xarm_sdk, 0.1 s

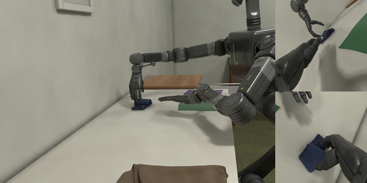R 580 -282 854, -16 -42 -90, 31 84 -45, 74, tips 15 2 125, 21 91 125, 4 91 125, -13 92 121, -27 93 108. L 420 -65 796, 41 -26 -87, -61 64 -48, 30, tips 55 -104 74, 26 -144 97, 4 -153 102, -18 -145 97, -40 -123 85. Base. Camera 670 1323 1227, -4 -98 -21, -100 6 -7
right.set_servo_cartesian([579.6, -282.1, 854.4, -153.5, -0.2, 159.9])
right.set_gripper_position(657)
right.move_thumb(14.6, 2.0, 124.7)
right.move_index(21.5, 91.1, 125.2)
right.move_middle(3.9, 91.2, 125.5)
right.move_ring(-12.6, 91.9, 121.5)
right.move_little(-27.5, 92.7, 108.0)
left.set_servo_cartesian([419.9, -65.2, 795.8, -151.4, 5.7, -133.2])
left.set_gripper_position(263)
left.move_thumb(55.1, -103.8, 74.3)
left.move_index(26.4, -143.6, 96.6)
left.move_middle(4.1, -153.5, 102.2)
left.move_ring(-17.6, -145.1, 97.4)
left.move_little(-39.7, -122.6, 85.3)
base.move(0.0, 0.0, 0.0)

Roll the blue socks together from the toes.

right.set_servo_cartesian([578.6, -283.8, 863.0, -160.8, 0.0, 159.3])
right.set_gripper_position(664)
right.move_thumb(14.7, 1.5, 124.7)
right.move_index(21.4, 91.5, 125.1)
right.move_middle(3.9, 91.5, 125.5)
right.move_ring(-12.6, 92.0, 121.4)
right.move_little(-27.3, 92.9, 108.2)
left.set_servo_cartesian([420.1, -64.9, 795.7, -151.5, 5.8, -133.2])
left.move_thumb(55.1, -103.8, 74.4)
left.move_index(26.4, -143.7, 96.5)
left.move_middle(4.1, -153.6, 102.0)
left.move_ring(-17.5, -145.1, 97.4)
left.move_little(-39.4, -122.5, 84.9)
base.move(0.1, 0.1, 0.0)
